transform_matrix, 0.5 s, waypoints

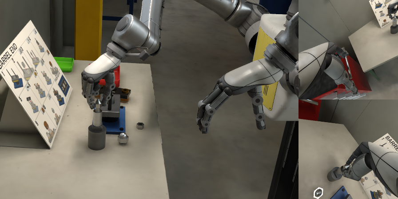R 670 118 148, 0 -1 -100, 90 43 0, 9, tips 15 32 134, 16 68 136, 7 47 81, -11 43 72. L 417 531 319, 0 0 -100, -100 0 0, 104, tips 9 10 133, 25 -112 135, 7 -113 135, -11 -113 131. Base. Camera 725 1292 750, -16 -88 -44, -99 13 8
right matrix: -0.427 0.904 0.003 0.670 0.904 0.427 -0.005 0.118 -0.006 0.001 -1.000 0.148; gripper: 0.009; thumb: 0.015 0.032 0.134; index: 0.016 0.068 0.136; middle: 0.007 0.047 0.081; ring: -0.011 0.043 0.072
left matrix: 0.000 -1.000 -0.002 0.417 -1.000 0.000 -0.002 0.531 0.002 0.002 -1.000 0.319; gripper: 0.104; thumb: 0.009 0.010 0.133; index: 0.025 -0.112 0.135; middle: 0.007 -0.113 0.135; ring: -0.011 -0.113 0.131
base: 0.000 0.000 0.000

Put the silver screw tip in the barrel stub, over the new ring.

right gripper: 0.000; thumb: 0.017 0.050 0.128; index: 0.019 0.051 0.130; middle: 0.007 0.047 0.076; ring: -0.011 0.043 0.067
